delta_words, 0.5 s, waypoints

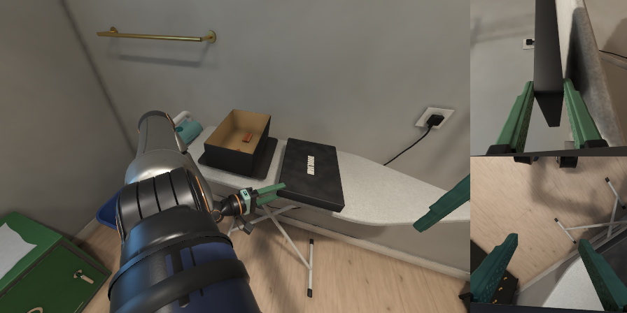R 263 209 76, 0 100 0, -42 0 91, 80. L 150 464 374, 93 1 36, 0 100 -2, 35. Camera 1402, 0 64 76, 100 0 0

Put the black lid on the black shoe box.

R right 0 L left 39 up 144 away 86 tipaway 0 close 6
